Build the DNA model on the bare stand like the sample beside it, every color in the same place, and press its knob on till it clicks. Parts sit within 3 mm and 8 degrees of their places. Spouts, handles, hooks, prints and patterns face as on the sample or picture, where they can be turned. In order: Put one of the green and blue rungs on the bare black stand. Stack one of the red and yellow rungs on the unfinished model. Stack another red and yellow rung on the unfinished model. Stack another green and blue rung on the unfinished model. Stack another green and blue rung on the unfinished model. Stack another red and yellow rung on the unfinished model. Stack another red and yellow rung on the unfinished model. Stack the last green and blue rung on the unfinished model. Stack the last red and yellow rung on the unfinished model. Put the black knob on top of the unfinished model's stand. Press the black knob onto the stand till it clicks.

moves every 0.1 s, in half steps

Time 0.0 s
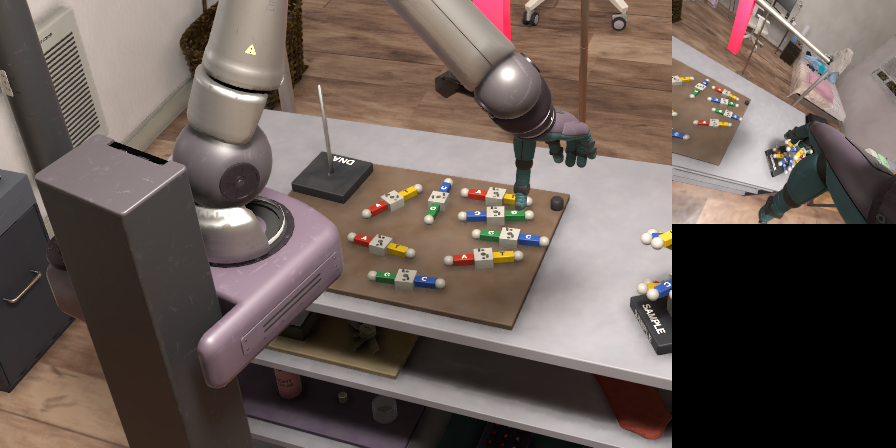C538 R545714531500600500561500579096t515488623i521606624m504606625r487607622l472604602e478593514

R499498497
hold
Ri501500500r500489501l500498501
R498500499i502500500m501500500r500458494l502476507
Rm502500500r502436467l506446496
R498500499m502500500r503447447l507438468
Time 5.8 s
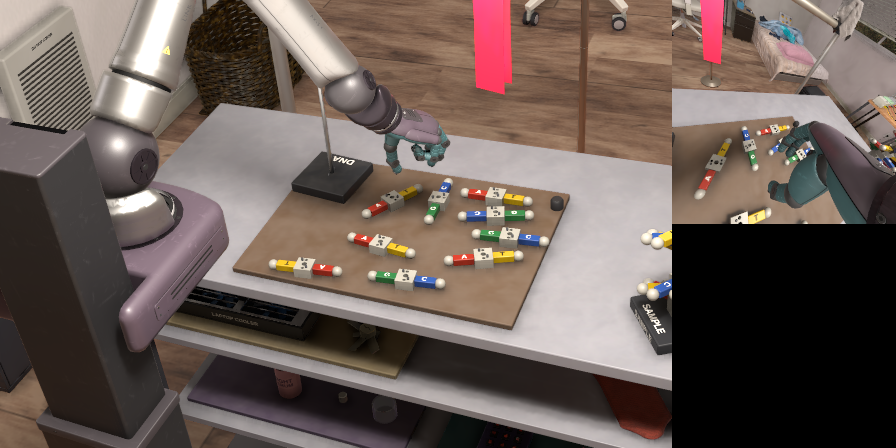C538 R505758613494599515594501533043t515518624i524576625m506577625r490540566l479539559e440630586

R521546542510548502500t500501500i500499500m500499500r500500501l500500501
R520548544508550501500t501510498i500494499m500494499r500500499l500500499
R522548544509550499500t499493501i501503501m500502501r500500501l500500501
R521550546509550499500
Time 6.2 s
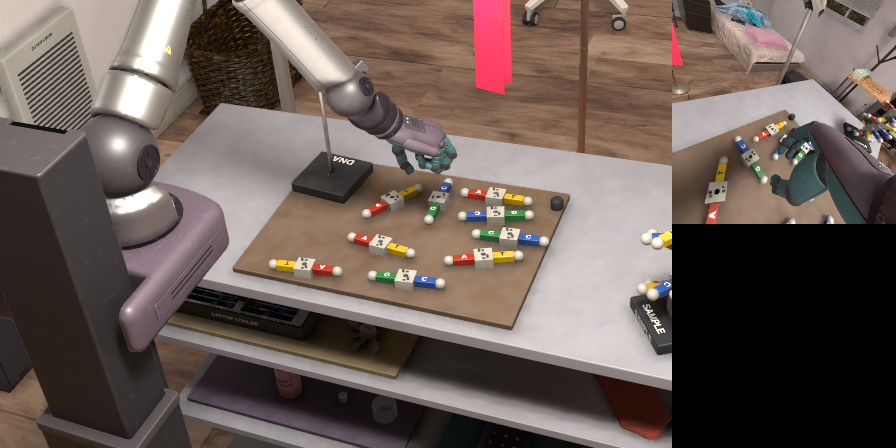C538 R509766620498598522600500506034t515524623i524572625m506573625r490540566l479539559e436641600

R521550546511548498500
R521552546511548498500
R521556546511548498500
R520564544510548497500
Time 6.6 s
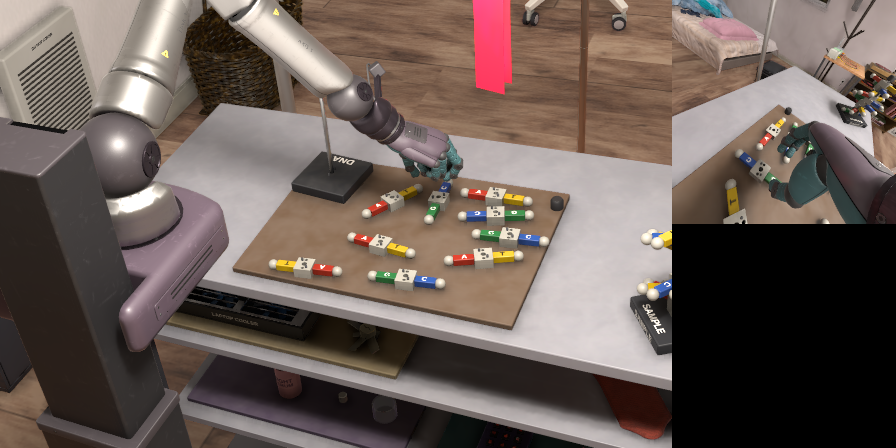C538 R513775628506596527598500478040t515519624i524575625m506575625r490540566l479539560e428655612

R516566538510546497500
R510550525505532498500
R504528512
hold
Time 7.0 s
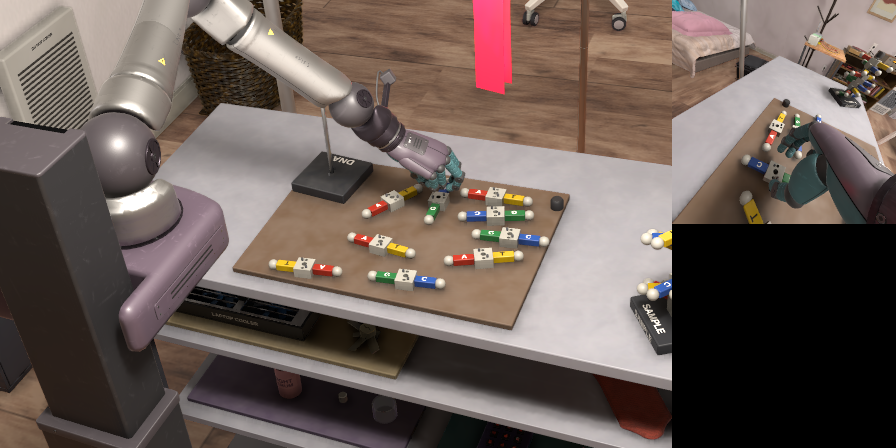C538 R514783633512595528592500462041t515519624i524575625m506575625r490540566l479539560e422670619

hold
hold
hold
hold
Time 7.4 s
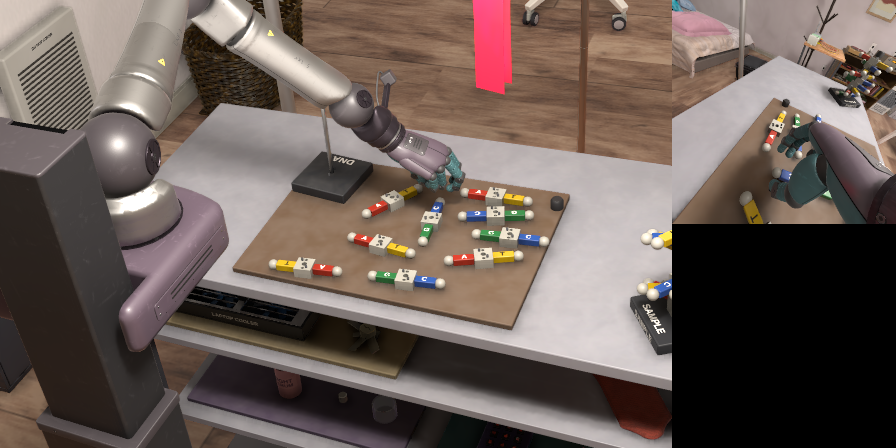C538 R514783633512595528592500461041t515519624i524575625m506575625r490540566l479539560e421671619

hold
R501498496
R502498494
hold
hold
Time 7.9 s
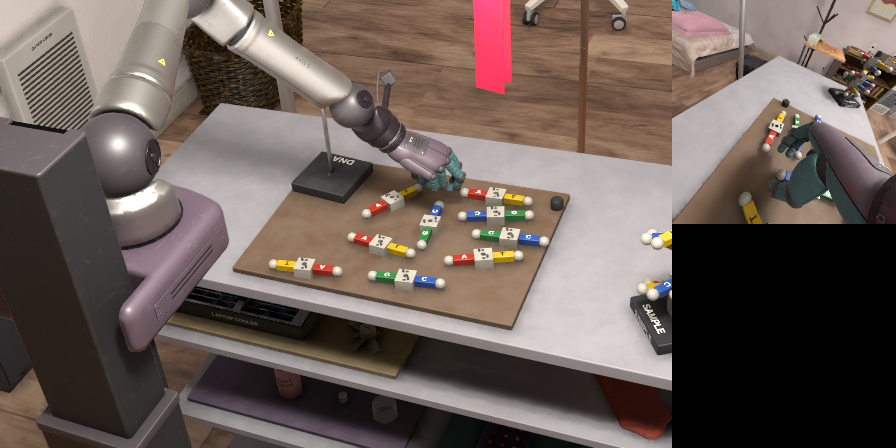C538 R515783632512595528592500462041t515519624i524575625m506575625r490540566l479539560e422671619

hold
R486488458
R473482419500496500500
R468488398502494501500
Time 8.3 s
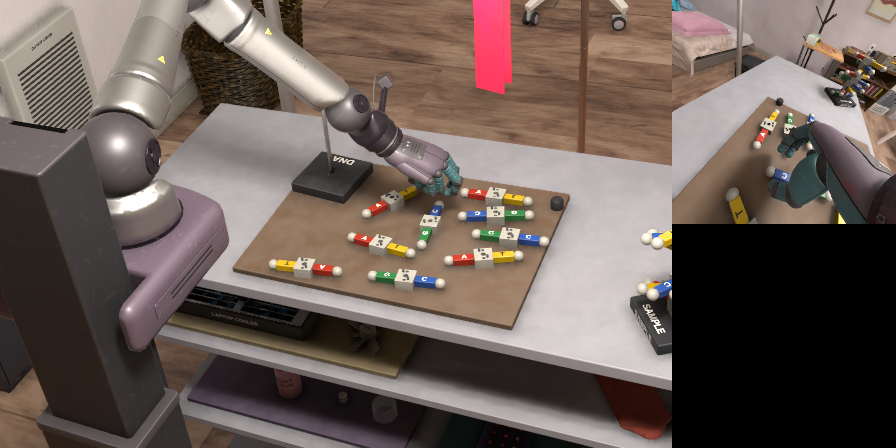C538 R512781625512595528593500462041t515519624i524575625m506575625r490540566l479539560e422668618

R472502404502490501500e525472486
R483510438e520492492
R490508469e510500497
R496504488500498500500e504502500
